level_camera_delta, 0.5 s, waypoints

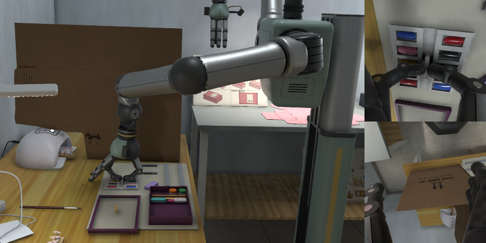R 143 132 1674, 0 100 0, -2 0 -100, 126, tips 0 -75 145, 23 74 147, 0 74 147, -23 74 147. L -177 549 1255, -10 99 0, 99 10 6, 1, tips 0 11 128, 23 -95 136, 0 -7 130, -23 -95 136. Base. Camera 565, 1 27 96, 100 -3 0

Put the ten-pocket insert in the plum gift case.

R500500500 L500493499500499500499t500495497i500510506m500508495r500506504 B500500500
